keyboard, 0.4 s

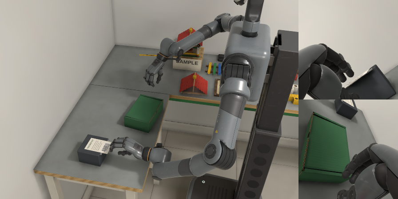R 27 1013 1489, -1 100 5, -78 2 -62, 22, tips 17 28 124, 25 66 125, 6 67 125, -14 67 121. L -153 1075 1036, -79 57 23, 55 82 -16, 32, tips 17 -23 124, 26 -70 125, 6 -71 124, -15 -71 121. Base. Camera 1152, 0 61 80, 100 1 0

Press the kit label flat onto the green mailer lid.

R> x1 L> a33 r3 w9 x10 thumb 0 -8 -1 index -1 5 0 middle 0 3 0 ring 0 2 0
